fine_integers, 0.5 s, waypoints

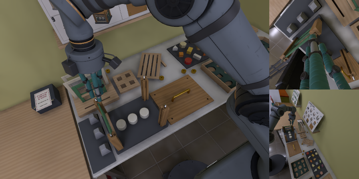R 523 300 233, -12 16 -98, 99 2 -11, 24. Base. Camera 191 273 670, 53 -19 -82, -46 -89 -9
52261,30000,23279,-20692,-21000,-453,2425,0,0,0

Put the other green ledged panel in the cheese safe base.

62635,32088,20813,-29008,-11568,-3895,2426,3,-2,1
